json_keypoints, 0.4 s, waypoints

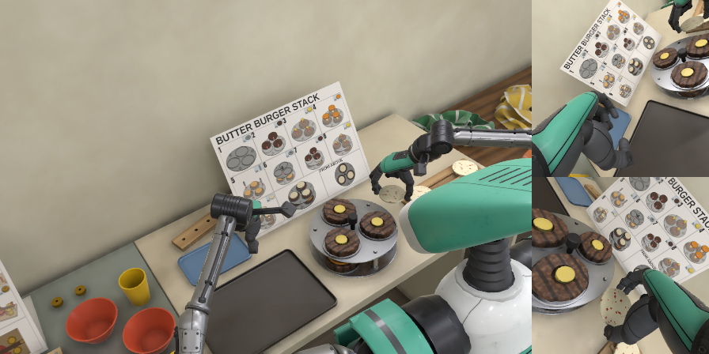R 514 -172 91, 0 -1 -100, 83 55 -1, 64, tips 15 7 124, 23 86 126, 6 86 125, -10 41 61, -22 40 55. L 470 238 194, 1 0 -100, -87 50 0, 23, tips 17 -21 106, 16 -73 108, 6 -44 74, -10 -40 66, -21 -40 59. Base. Camera -290 501 1038, 71 -29 -64, -46 -88 -11
{"right": {"points": [514.1, -171.6, 210.9, 478.9, -195.5, 91.2, 548.5, -149.3, 90.7], "thumb": [15.4, 7.5, 124.2], "index": [23.4, 86.1, 125.5], "middle": [6.1, 86.0, 125.4], "ring": [-9.9, 41.1, 60.8], "little": [-21.8, 40.1, 55.2]}, "left": {"points": [469.1, 237.7, 314.4, 451.3, 248.6, 194.3, 488.4, 227.1, 194.5], "thumb": [16.7, -20.5, 106.4], "index": [16.5, -72.9, 107.8], "middle": [6.3, -43.9, 74.4], "ring": [-9.9, -40.0, 66.0], "little": [-21.0, -39.5, 59.2]}, "base": [0.0, 0.0, 0.000]}

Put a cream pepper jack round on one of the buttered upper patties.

{"right": {"points": [537.5, -73.2, 229.2, 510.4, -94.6, 109.3, 565.1, -52.8, 109.2], "thumb": [15.7, 12.1, 124.3], "index": [23.2, 84.6, 125.6], "middle": [6.2, 83.7, 125.2], "ring": [-10.0, 41.2, 61.4], "little": [-21.4, 40.1, 55.2]}, "left": {"points": [469.1, 237.7, 314.4, 451.2, 248.6, 194.3, 488.4, 227.0, 194.5], "index": [16.5, -72.4, 107.1], "middle": [6.3, -43.9, 74.5], "ring": [-9.9, -39.9, 66.0], "little": [-21.5, -39.5, 58.5]}, "base": [-0.1, 0.2, 0.000]}
